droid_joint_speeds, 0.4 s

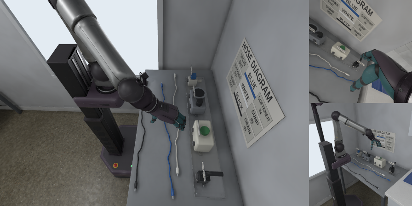R joints 91 9 41 113 35 41 -74, 380 -265 414, 0 0 -100, 100 0 0, 96, tips 15 -12 123, 21 106 124, 4 106 125, -13 107 122, -28 104 102. Torso joints 854. Base. Camera 364 -591 975, -6 60 -80, 100 5 -4

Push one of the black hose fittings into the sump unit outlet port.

[0.36, 0.01, 0.45, 0.12, -0.05, -0.13, 0.06, 0.19, 0.000, 0.036, 0.003, 0.000, -0.038, 0.004, 0.000, -0.034, 0.000, 0.000, -0.033, 0.000, 0.000, -0.022, 0.012, 0.001, 0.000, 0.000, 0.000]
